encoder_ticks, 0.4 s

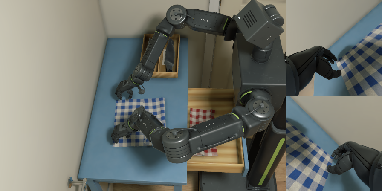R joints 96 21 -126 85 -129 45 -92, 622 -79 841, 4 0 -100, 100 6 4, 30, tips 13 18 105, 18 60 106, 3 60 105, -10 61 102, -23 62 92. L joints 95 31 -123 93 45 -50 92, 605 142 839, 4 0 -100, -100 -6 -4, 30, tips 13 -18 104, 18 -61 105, 3 -60 105, -11 -61 102, -24 -63 92. Torso joints 693. Base. Camera 335 890 2154, 12 -60 -79, -99 -9 -8
3140,2287,620,3020,575,2554,1006,30,13,18,105,18,60,106,3,60,105,-10,61,102,-23,62,92,3129,2405,645,3106,2565,1478,3093,30,13,-18,104,18,-61,105,3,-60,105,-11,-61,102,-24,-63,92,693,0,0,2048

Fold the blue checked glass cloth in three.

3062,2234,631,2855,626,2493,913,30,13,17,104,18,60,106,3,60,105,-10,62,102,-23,62,92,3065,2348,647,2957,2599,1549,3037,30,13,-18,104,18,-61,105,3,-60,105,-11,-61,102,-24,-63,92,690,0,0,2048
